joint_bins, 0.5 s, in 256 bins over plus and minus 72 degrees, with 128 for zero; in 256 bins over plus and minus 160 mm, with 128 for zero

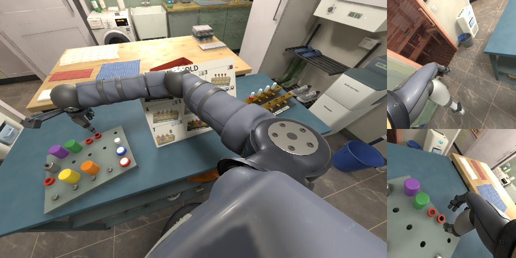R joints 84 14 -85 78 52 -71 60, 649 16 93, 0 0 -100, 99 15 0, 39, tips 15 20 124, 24 74 125, 6 73 125, -10 40 66, -22 39 60. L joints 58 134 -55 123 96 -54 30, 297 558 239, 0 0 -100, -88 -48 0, 96, tips 15 12 123, 21 -106 124, 4 -106 125, -12 -107 122, -28 -104 102. Torso joints 676. Base. Head -45 52. Camera 103 -53 520, 43 -43 -79, -71 -70 0

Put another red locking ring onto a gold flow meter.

124 128 124 126 124 134 130 104 128 128 128 128 128 128 128 128 128 128 128 128 128 128 128 128 128 128 128 128 128 128 255 128 128 128 128 128 128 128 128 128 128 128 128 128 128 128 129 128 128 128 128 128
